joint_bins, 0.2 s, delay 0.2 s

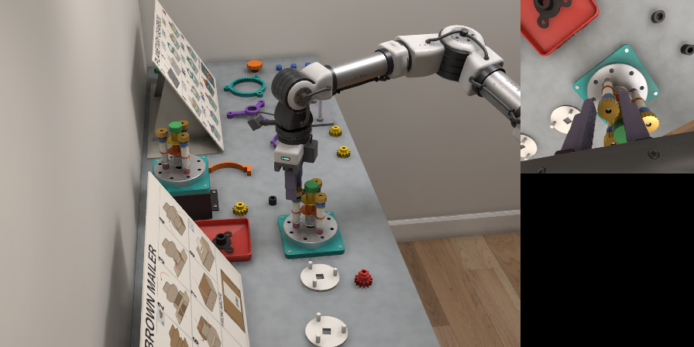R joints 75 104 -90 97 -76 89 46, 709 -231 925, 0 0 -100, -42 -91 0, 29. Torso joints 580. Base. Camera 900 930 1740, -9 -83 -55, -99 12 -3

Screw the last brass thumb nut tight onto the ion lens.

128 123 132 129 124 132 45 68 128 128 128 128
